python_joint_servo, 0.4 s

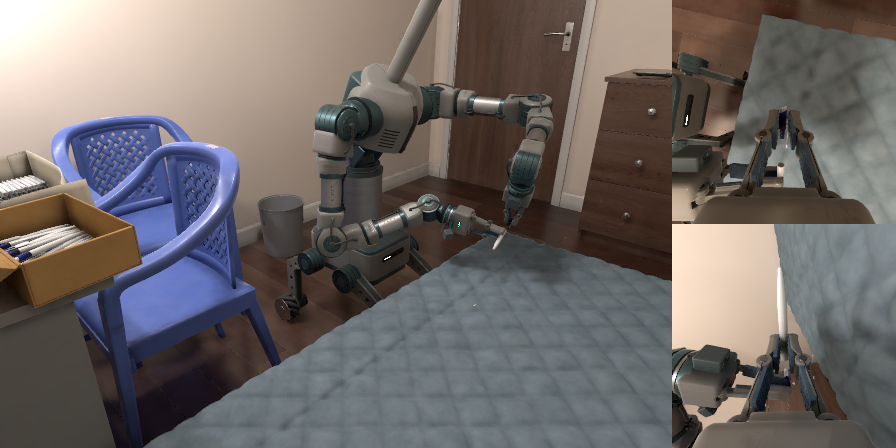R joints 31 14 -53 120 -50 -51 153, 529 18 120, 95 24 -18, -20 9 -98, 9. L joints 121 17 -106 92 -82 100 -5, 523 107 137, -25 38 -89, 96 23 -17, 12. Torso joints 32. Base. Camera 1068 -1166 691, -65 64 -40, 71 71 -2
right.servo_j([0.534, 0.241, -0.926, 2.093, -0.875, -0.893, 2.675])
right.gripper.move(0.009)
left.servo_j([2.112, 0.305, -1.854, 1.598, -1.434, 1.744, -0.085])
left.gripper.move(0.012)
torso.move(0.032)
base.move(0.000, 0.000, 0.000)

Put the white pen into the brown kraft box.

right.gripper.move(0.000)
left.servo_j([2.101, 0.208, -1.860, 1.501, -1.426, 1.782, -0.095])
left.gripper.move(0.000)
